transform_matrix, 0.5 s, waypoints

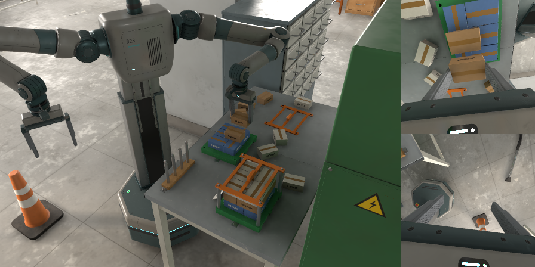R 382 -465 283, 0 0 -100, 0 -100 0, 128. L 384 351 145, -8 13 -99, -86 -51 0, 83. Base. Camera 1507 -358 1070, -73 32 -61, 43 90 -4
right matrix: 1.000 0.001 -0.002 0.382 0.001 -1.000 0.002 -0.465 -0.002 -0.002 -1.000 0.283; gripper: 0.128
left matrix: 0.506 -0.859 -0.077 0.384 -0.849 -0.512 0.130 0.351 -0.151 -0.001 -0.988 0.145; gripper: 0.083
base: 0.000 0.000 0.000

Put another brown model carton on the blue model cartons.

right matrix: 1.000 0.001 -0.001 0.382 0.001 -1.000 0.002 -0.465 -0.001 -0.002 -1.000 0.283
left matrix: 0.511 -0.856 -0.079 0.383 -0.846 -0.517 0.132 0.350 -0.154 -0.001 -0.988 0.135; gripper: 0.073
